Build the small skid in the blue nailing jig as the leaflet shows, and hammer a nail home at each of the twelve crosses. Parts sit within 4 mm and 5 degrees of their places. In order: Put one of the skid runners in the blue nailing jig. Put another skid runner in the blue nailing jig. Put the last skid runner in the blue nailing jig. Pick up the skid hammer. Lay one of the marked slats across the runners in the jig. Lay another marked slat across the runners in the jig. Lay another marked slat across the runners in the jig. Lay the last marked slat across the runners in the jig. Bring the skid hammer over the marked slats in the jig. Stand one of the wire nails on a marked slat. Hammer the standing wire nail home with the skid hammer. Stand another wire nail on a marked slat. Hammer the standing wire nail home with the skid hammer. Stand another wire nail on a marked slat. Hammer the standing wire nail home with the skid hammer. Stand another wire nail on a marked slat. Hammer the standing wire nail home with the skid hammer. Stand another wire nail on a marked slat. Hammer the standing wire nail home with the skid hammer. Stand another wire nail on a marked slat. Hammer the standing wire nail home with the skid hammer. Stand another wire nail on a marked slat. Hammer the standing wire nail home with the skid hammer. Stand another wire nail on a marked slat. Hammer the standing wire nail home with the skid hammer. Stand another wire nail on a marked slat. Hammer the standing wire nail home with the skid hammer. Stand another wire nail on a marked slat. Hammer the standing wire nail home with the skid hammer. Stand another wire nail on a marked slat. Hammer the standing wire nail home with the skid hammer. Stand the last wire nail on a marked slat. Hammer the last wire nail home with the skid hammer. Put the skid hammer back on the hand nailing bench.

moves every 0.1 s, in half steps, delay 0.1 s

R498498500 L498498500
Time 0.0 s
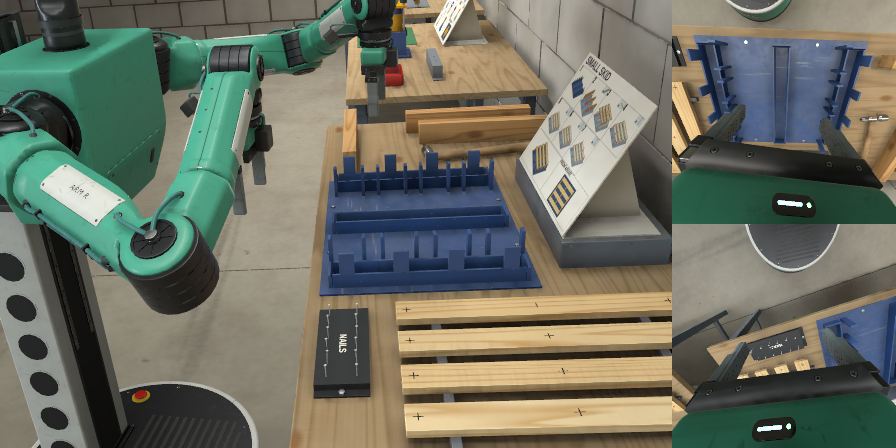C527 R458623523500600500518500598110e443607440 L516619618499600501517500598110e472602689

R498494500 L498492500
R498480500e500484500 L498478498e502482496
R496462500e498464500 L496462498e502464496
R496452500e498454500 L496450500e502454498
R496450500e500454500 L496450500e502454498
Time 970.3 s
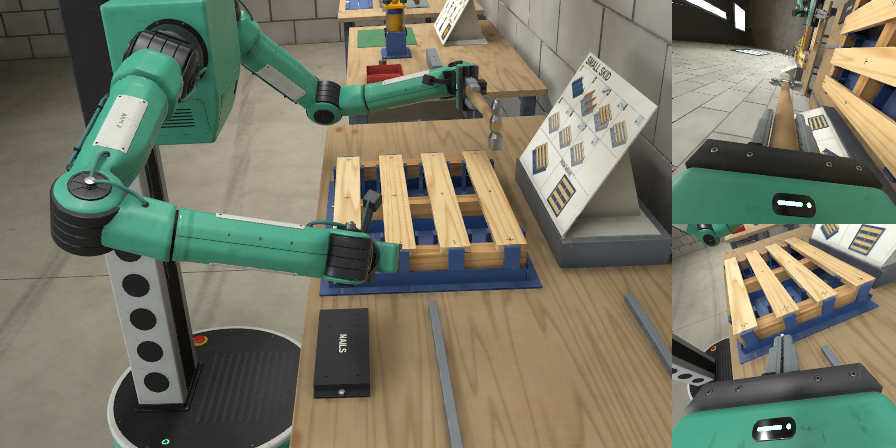C527 R515655528528546584595500468002e408604475 L575628649502494400500600494032e485647729

R579498537500510500500e555584528 L503506424488506498500
R590502543500512500500 L507506414488506500500
R600502549500512498500 L511508404488506500500
R604502548500512498500 L510510400488508500500
R604502548498514498500 L509510406488508500500
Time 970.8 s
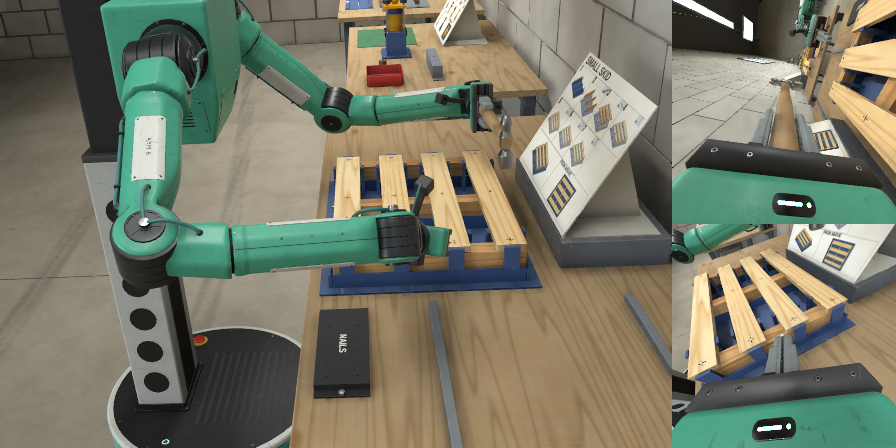C527 R539655539536545582591500460002e424622481 L578632625496489401500599489032e491647711

R604502548498514500500 L505506424488506498500
R602502550500514500500 L502504448
R600504551500512498500 L499512474498502500500
R594510545498510498500 L498520492504500500500
R575516537498508500500 L496524500506500500500
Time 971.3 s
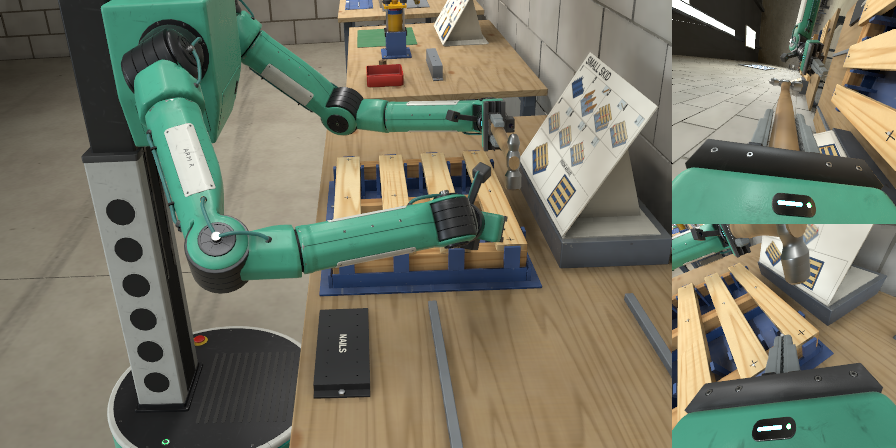C527 R567656551545545577586500450002e447633493 L580636609491488401500599488032e496643696

R551518528 L496518502504500500500
R522512513 L496506502
R504504506
R498498502
L496494502
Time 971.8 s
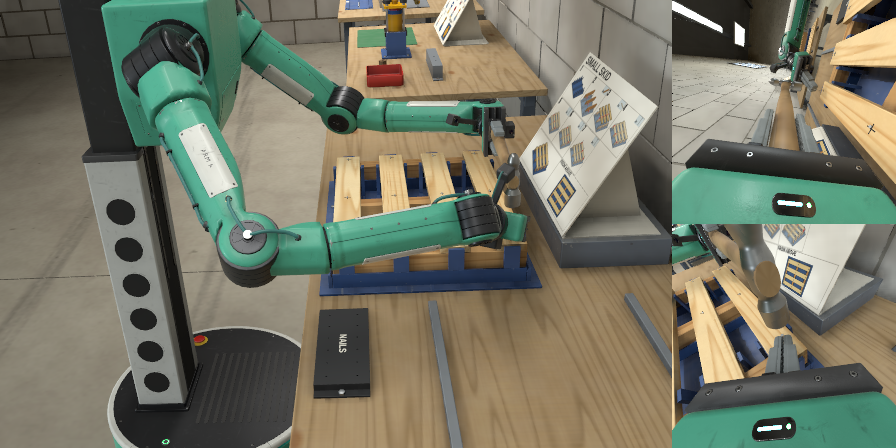C527 R576659555546545576585501448002e458636500 L580640609492494401500600494032e497643697

hold
hold
R498498504
hold
hold
L496488502
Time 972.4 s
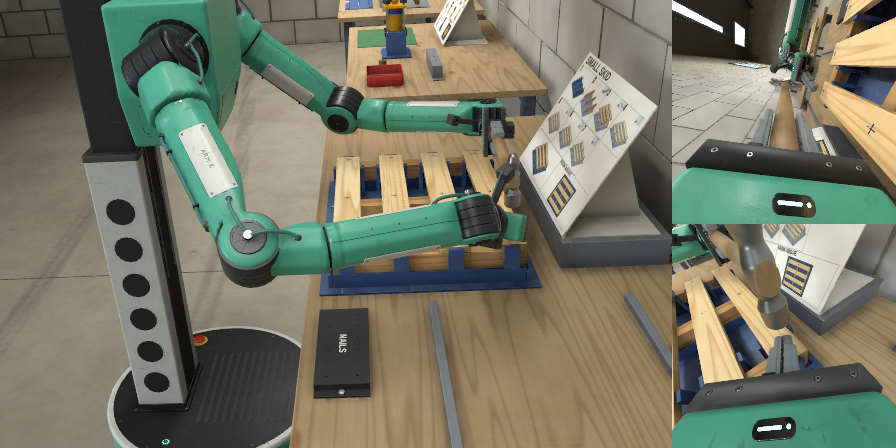C527 R577660555547545576585501447002e458636501 L580641609492494401500600494032e497643696

R498500502496500500500 L494464506484500503500
R498504502494500502500 L494438510474500503500
R498508500 L494416514468500503500e500498496
R498512500496500502500 L495406516468500505500e502496498
R498514502 L495412518470500503500e500498488
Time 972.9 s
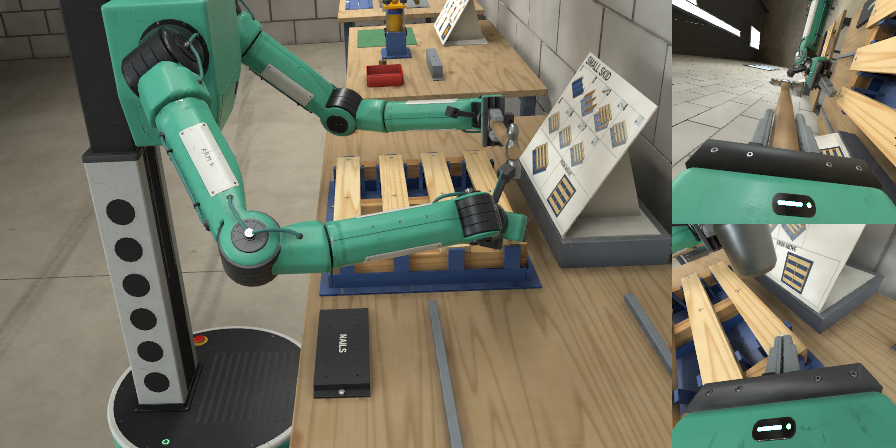C527 R577661555546548575585500447002e458636501 L579630610492481402498598481032e496644696

R496516502 L492430512474502503500e499500482
R496522502 L496460506e502500486
R498520502 L498482504492500500500e502498490
R498514502 Le500498492
Le500498490
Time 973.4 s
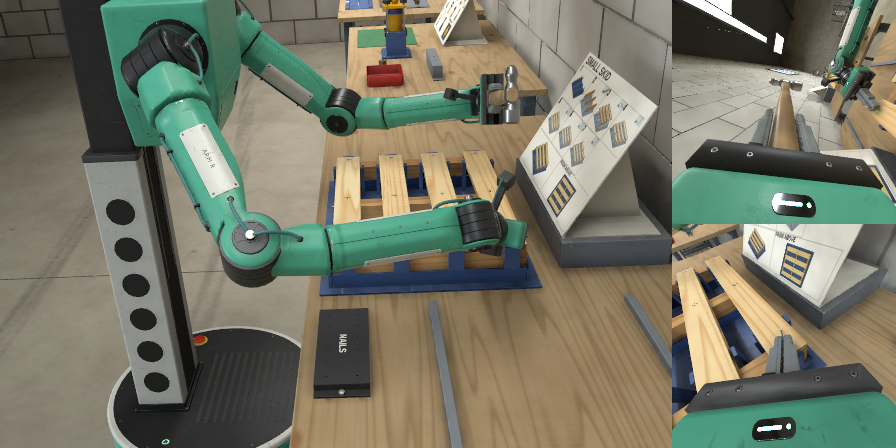C527 R577664555546548574585500448002e458637502 L579616613492467406496595468032e496644696

R498504502
R498500502
hold
L498494502
hold
